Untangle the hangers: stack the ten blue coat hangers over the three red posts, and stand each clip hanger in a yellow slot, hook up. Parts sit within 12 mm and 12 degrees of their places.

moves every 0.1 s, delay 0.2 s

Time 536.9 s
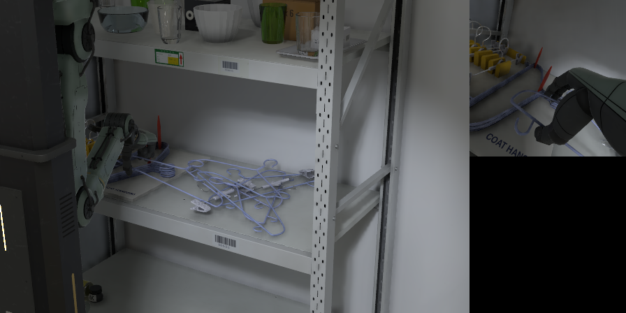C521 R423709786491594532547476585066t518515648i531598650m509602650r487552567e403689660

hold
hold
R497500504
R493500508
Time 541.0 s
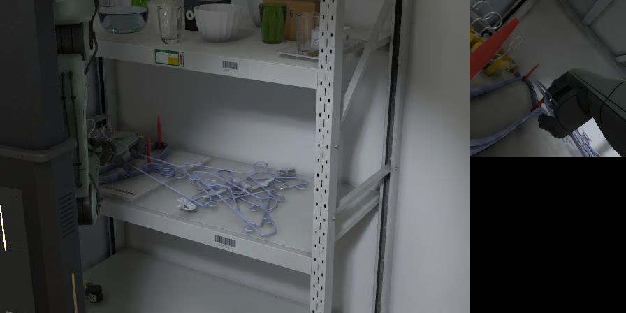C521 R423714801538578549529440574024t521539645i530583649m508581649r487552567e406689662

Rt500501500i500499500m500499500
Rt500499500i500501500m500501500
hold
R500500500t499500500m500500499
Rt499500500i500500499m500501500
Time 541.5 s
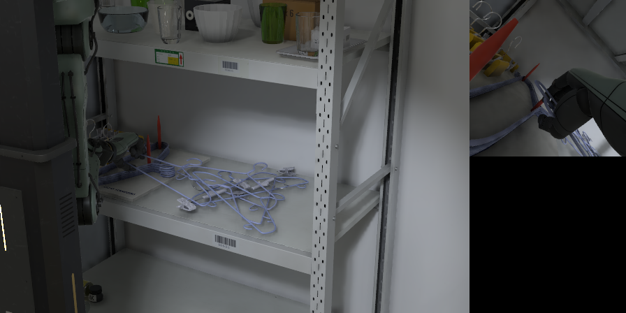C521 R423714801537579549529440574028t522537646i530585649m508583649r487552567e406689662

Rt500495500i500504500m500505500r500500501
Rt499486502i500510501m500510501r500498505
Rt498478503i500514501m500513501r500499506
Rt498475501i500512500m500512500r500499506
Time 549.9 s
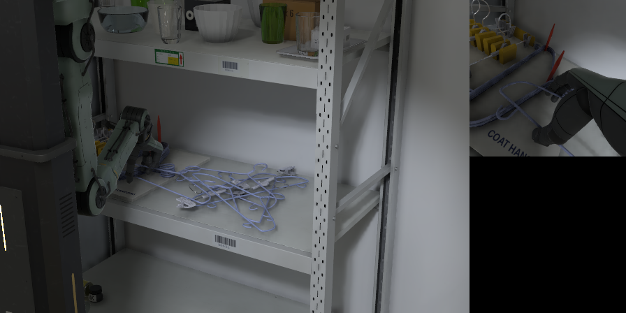C521 R426719791477597509542502591075t520511649i531608649m508601649r487548573e407690678

hold
R500500500500499500500
Rt500523498m500492500r500501498
hold
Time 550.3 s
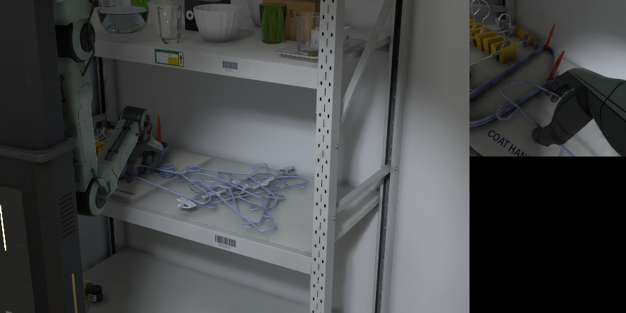C521 R426719791477597508542502591074t520511649i531607649m508601649r487549570e407690678

hold
R499494499501499502500r500502499
R497488498502497504500
R494488497502491505500
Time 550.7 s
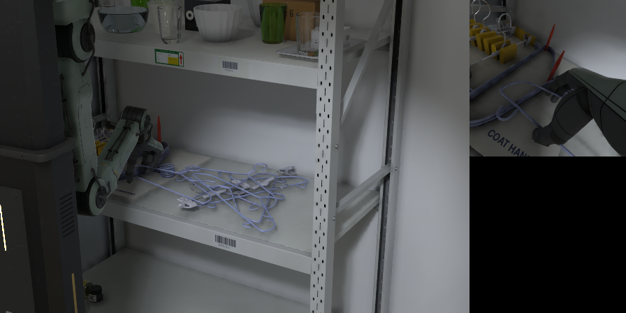C521 R426718791476597509541502591074t520511649i531607649m508600649r487551568e407690678

R492490498502485505500
R493493500502484503500
R495497501501487501500t501523497i499484500m499489498
R497500500500493501500
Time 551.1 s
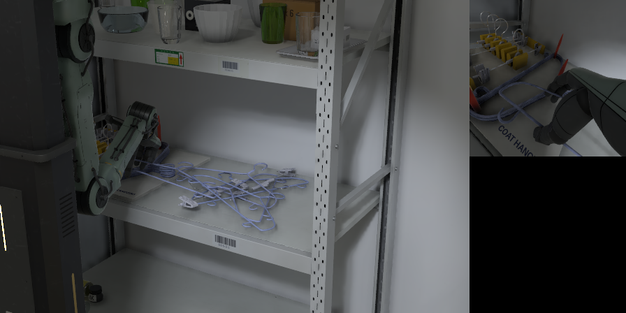C521 R423714790468595507524501597069t519514648i531605649m508600649r487552567e408689680

R499500500
hold
hold
R499495501502501500500
R498490501505503501500
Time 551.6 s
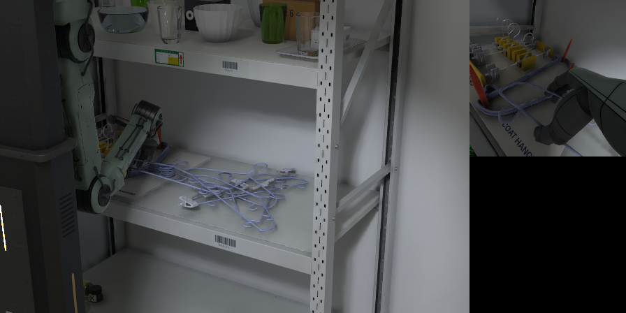C521 R422713790467594505517501598068t519515648i531605649m508599649r487552567e409689681

R496485501507505502500
R495481502509506502500
R495478502511507502500
R495478500510507503500
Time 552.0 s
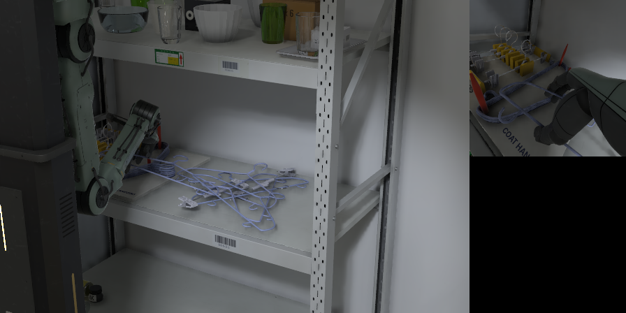C521 R420708791466593515523493597068t519515648i531605649m508599649r487552567e407690677

R496480496506506504500
R498483491502505504500t503522498i499484500m500489499
R495487491500504504500
R490490494499502504500
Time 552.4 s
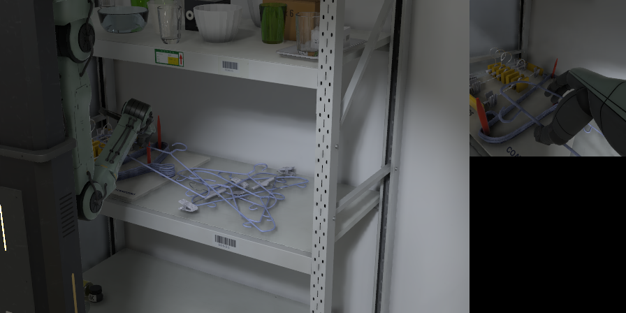C521 R418699791464589529533483593068t519515648i531604650m508599649r487552567e405690671

R484494498
R480497501501499501500
R478498502502498502500
R478497501502498502500
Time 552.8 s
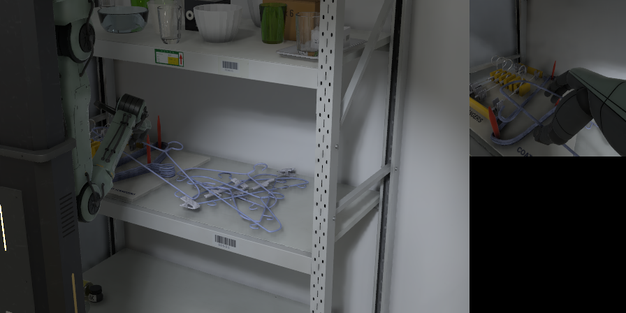C521 R413695788461587530536485592068t520515648i531604650m508599649r487552567e404690669

R478497501501498502500
R478498502501498501500
R477499501502499500500
R476500500503500500500
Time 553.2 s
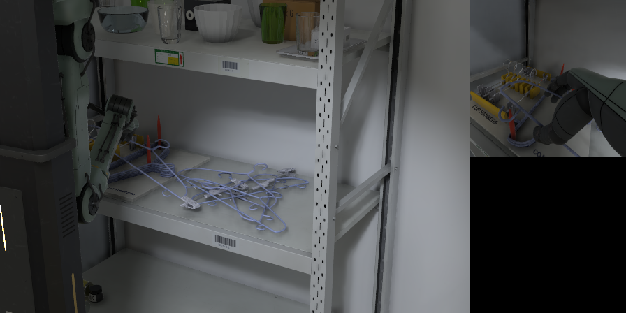C521 R403694789458585530534484593068t520515648i531604650m508599649r487552567e404690667

R476500500503501500500
R478501499502501499500
R482501500502501499500
R487500500502500500500
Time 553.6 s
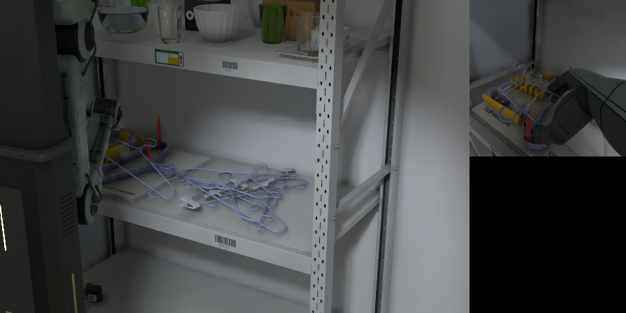C521 R392694790459584534534480592068t520515648i531604650m508599649r487552567e405689663

R494500500
hold
R500500500
hold
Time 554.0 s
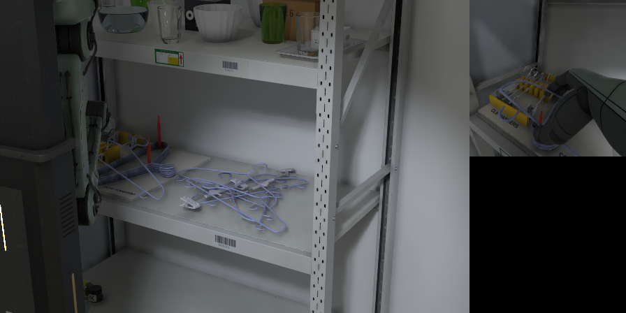C521 R388694790459584536534478591068t520515648i531604650m508599649r487552567e405689662

hold
R504499500499503500500
R510497500497507500500
R521493502493513500500
R530491506490520500500
